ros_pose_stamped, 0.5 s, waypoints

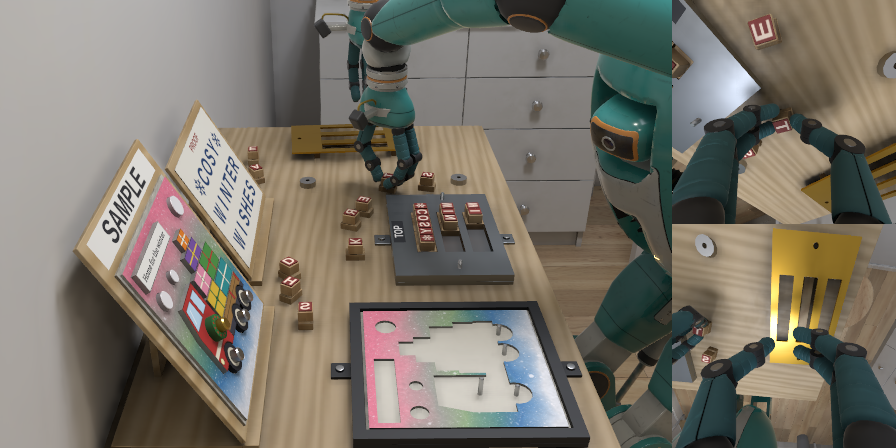R 469 -253 954, 1 0 -100, -1 -100 0, 20, tips 0 -19 146, 12 18 147, -12 18 147. L 471 -99 878, -1 0 -100, 61 -79 -1, 13, tips 0 15 144, 12 -13 145, -12 -16 146. Base. Camera 759 965 1408, -17 -86 -49, -98 20 -1
right_pose: {position: {x: 0.4690, y: -0.2529, z: 0.9537}, orientation: {x: -1.000, y: 0.007, z: -0.003, w: 0.001}}
right_gripper: {position: 0.0198}
right_thumb: {thumb_x: 0.0000, thumb_y: -0.0190, thumb_z: 0.1458}
right_index: {index_x: 0.0115, index_y: 0.0180, index_z: 0.1466}
right_middle: {middle_x: -0.0115, middle_y: 0.0180, middle_z: 0.1465}
left_pose: {position: {x: 0.4708, y: -0.0994, z: 0.8777}, orientation: {x: -0.946, y: -0.324, z: 0.007, w: 0.002}}
left_gripper: {position: 0.0127}
left_thumb: {thumb_x: 0.0000, thumb_y: 0.0151, thumb_z: 0.1443}
left_index: {index_x: 0.0115, index_y: -0.0131, index_z: 0.1448}
left_middle: {middle_x: -0.0115, middle_y: -0.0163, middle_z: 0.1463}
base: {forward: 0.0000, left: 0.0000, turn_left: 0.000}

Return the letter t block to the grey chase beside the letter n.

right_gripper: {position: 0.0203}
right_thumb: {thumb_x: 0.0000, thumb_y: -0.0198, thumb_z: 0.1461}
right_index: {index_x: 0.0115, index_y: 0.0185, index_z: 0.1473}
right_middle: {middle_x: -0.0115, middle_y: 0.0178, middle_z: 0.1465}
left_pose: {position: {x: 0.4706, y: -0.0938, z: 0.9243}, orientation: {x: -0.944, y: -0.329, z: 0.004, w: -0.001}}
left_gripper: {position: 0.0000}
left_thumb: {thumb_x: 0.0000, thumb_y: 0.0086, thumb_z: 0.1426}
left_index: {index_x: 0.0115, index_y: -0.0088, index_z: 0.1444}
left_middle: {middle_x: -0.0115, middle_y: -0.0080, middle_z: 0.1435}
